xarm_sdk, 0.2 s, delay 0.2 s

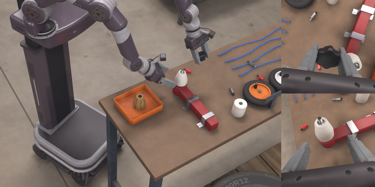R 530 76 127, 45 63 -63, 81 -58 1, 86. L 608 213 185, 43 2 -90, -23 -97 -13, 45. Base. Camera 1111 -1077 1461, -35 56 -75, 82 57 5
right.set_servo_cartesian([529.8, 76.0, 127.2, 179.5, -51.1, 54.9])
right.set_gripper_position(774)
left.set_servo_cartesian([608.3, 213.0, 184.7, -172.0, -24.0, -16.5])
left.set_gripper_position(406)
base.move(0.0, 0.0, 0.0)

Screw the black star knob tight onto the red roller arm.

right.set_servo_cartesian([514.7, -7.5, 138.6, 180.3, -49.0, 50.4])
left.set_servo_cartesian([580.6, 165.1, 182.3, -177.4, -9.1, -20.1])
left.set_gripper_position(317)
